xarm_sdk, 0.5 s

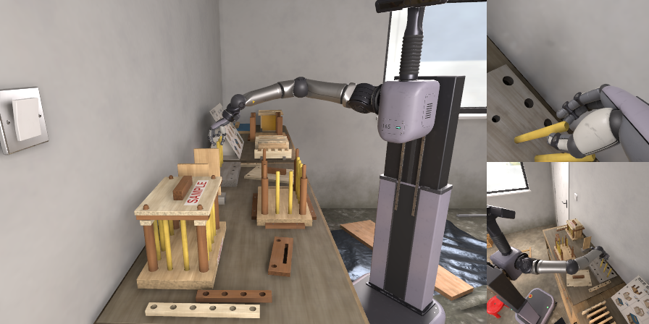R 514 -583 172, 0 0 -100, 77 -64 0, 20, tips 12 23 105, 20 55 105, 5 55 106, -8 34 55. Base. Camera 1243 582 483, -57 -77 -28, -80 60 -2
arm.set_servo_cartesian([513.7, -582.8, 172.1, -179.8, -0.1, 50.1])
arm.set_gripper_position(210)
arm.move_thumb(12.3, 22.8, 104.7)
arm.move_index(19.7, 55.4, 105.3)
arm.move_middle(5.3, 55.2, 105.8)
arm.move_ring(-8.5, 33.8, 55.0)
base.move(0.0, 0.0, 0.0)

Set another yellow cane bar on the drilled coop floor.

arm.set_servo_cartesian([513.6, -583.0, 172.2, -179.8, -0.1, 50.1])
arm.set_gripper_position(0)
arm.move_thumb(12.4, 32.4, 104.8)
arm.move_index(19.8, 47.2, 105.5)
arm.move_middle(5.3, 45.3, 105.9)
arm.move_ring(-8.4, 33.8, 55.1)
base.move(0.1, -0.2, 0.0)
